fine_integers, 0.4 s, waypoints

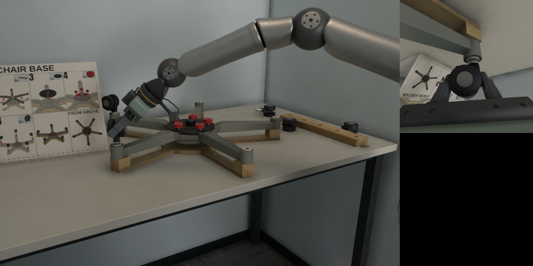R 840 266 115, 59 39 -71, -55 83 -1, 51. Camera 75 974 427, 54 -79 -30, -82 -57 1
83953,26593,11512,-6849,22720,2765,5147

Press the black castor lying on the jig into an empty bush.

83992,26586,9716,-6840,22775,2704,4117
